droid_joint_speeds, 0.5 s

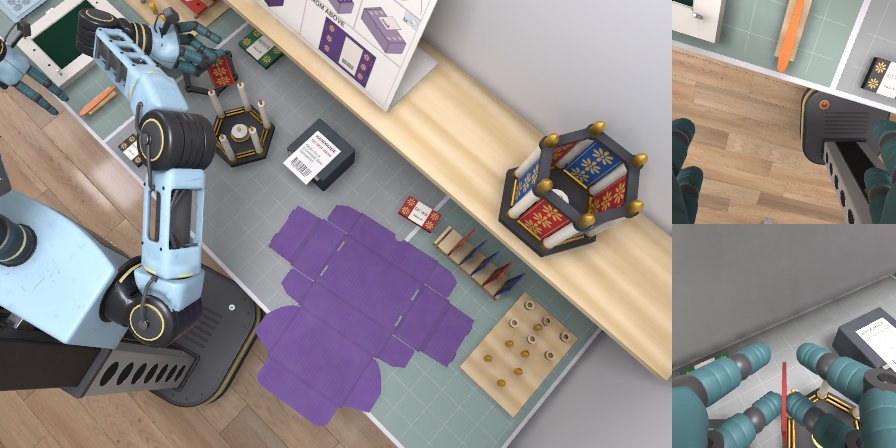R joints 121 -12 -115 69 -99 100 27, 558 -7 256, 58 -58 -58, -71 -70 0, 16, tips 19 -16 131, 19 16 131, -19 7 129, -19 -8 129. L joints 13 92 6 133 -75 102 -45, 326 323 189, 0 0 -100, 0 -100 0, 112, tips 19 66 131, 19 -66 131, -19 -66 131, -19 66 131. Torso joints 632. Base. Camera 121 -524 1154, 25 13 -96, 47 -88 0

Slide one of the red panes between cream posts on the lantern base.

[-0.25, -0.02, -0.18, 0.14, -0.12, -0.12, 0.31, 0.86, 0.000, 0.000, 0.000, 0.000, 0.000, 0.000, 0.000, 0.000, 0.000, 0.000, 0.000, 0.000, 0.01, -0.01, 0.00, 0.00, -0.01, 0.01, 0.00, 0.00, 0.000, 0.000, 0.000, 0.000, 0.000, 0.000, 0.000, 0.000, 0.000, 0.000, 0.000, 0.000, 0.000, 0.000, 0.000, 0.000]
